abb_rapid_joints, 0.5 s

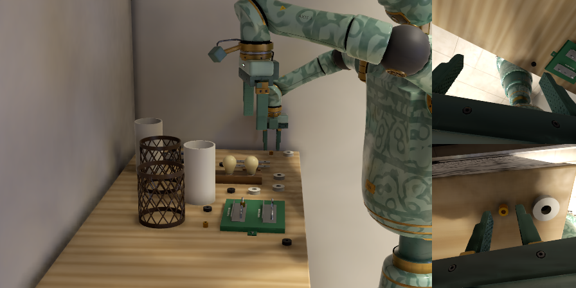R joints 97 99 -123 76 -103 72 -128, 239 -688 931, -1 -1 -100, -99 12 1, 34. L joints 127 36 -107 75 157 -123 80, 517 253 1280, 0 0 -100, 0 -100 0, 110. Torso joints 412. Base. Camera 802 1509 1593, -16 -95 -28, -99 16 0
T_ROB_R: MoveAbsJ [97.0,98.9,-122.8,75.9,-103.2,72.1,-127.6], vmax, fine, tool0;
T_ROB_R: g_MoveTo 33.7;
T_ROB_L: MoveAbsJ [126.5,36.0,-107.3,75.2,157.3,-123.2,80.1], vmax, fine, tool0;
T_ROB_L: g_MoveTo 110.0;
Set_torso [412.0];
Set_base [0.0,0.0,0.0];

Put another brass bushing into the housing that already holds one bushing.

T_ROB_R: MoveAbsJ [96.1,96.9,-126.1,74.2,-99.1,67.6,-126.7], vmax, fine, tool0;
T_ROB_R: g_MoveTo 7.7;
T_ROB_L: MoveAbsJ [126.5,35.9,-107.3,75.2,157.3,-123.2,80.1], vmax, fine, tool0;
Set_base [0.0,-0.1,0.0];
